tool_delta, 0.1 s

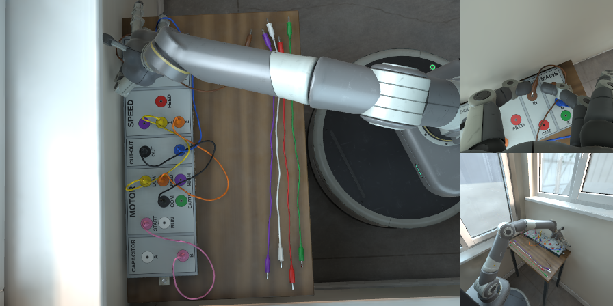R -245 1276 354, -46 86 19, 38 0 92, 15, tips 0 -21 158, 30 122 160, 0 18 160, -30 125 157. Base. Camera 1373, -1 99 12, 100 1 0

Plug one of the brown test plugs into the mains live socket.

R494500511500500499499t500500501i500504496m500499500r500501499 B500500500
